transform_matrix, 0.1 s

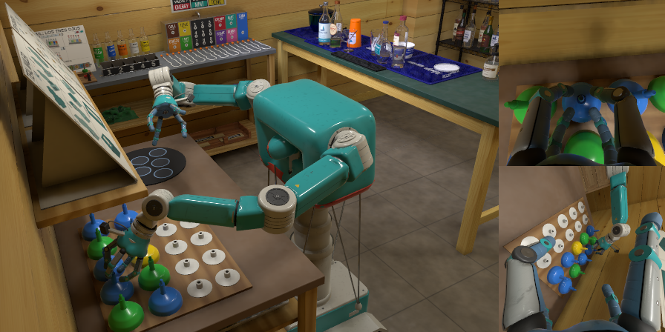R 472 -118 265, 21 81 -55, 88 8 46, 100, tips 0 -57 123, 95 0 110, 0 56 123, -95 0 110. L 749 222 80, 64 -5 -77, 49 -75 45, 36, tips 0 25 123, 25 0 123, 0 -25 123, -25 0 123. Base. Camera 803 1174 871, -37 -79 -49, -89 45 -5
right matrix: -0.417 0.883 0.214 0.472 0.584 0.080 0.808 -0.118 0.696 0.462 -0.549 0.265; gripper: 0.100; thumb: 0.000 -0.057 0.123; index: 0.095 0.000 0.110; middle: 0.000 0.056 0.123; ring: -0.095 0.000 0.110
left matrix: 0.598 0.488 0.636 0.749 0.662 -0.748 -0.047 0.222 0.453 0.449 -0.770 0.080; gripper: 0.036; thumb: 0.000 0.025 0.123; index: 0.025 0.000 0.123; middle: 0.000 -0.025 0.123; ring: -0.025 0.000 0.123
base: 0.000 0.000 0.000

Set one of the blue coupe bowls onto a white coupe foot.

right matrix: -0.417 0.883 0.214 0.472 0.584 0.080 0.808 -0.118 0.696 0.462 -0.549 0.266; index: 0.097 0.000 0.108; middle: 0.000 0.057 0.124; ring: -0.097 0.000 0.108
left matrix: 0.597 0.487 0.637 0.753 0.661 -0.748 -0.047 0.222 0.454 0.450 -0.769 0.067; gripper: 0.027; thumb: 0.000 0.020 0.123; index: 0.020 0.000 0.123; middle: 0.000 -0.020 0.123; ring: -0.020 0.000 0.123
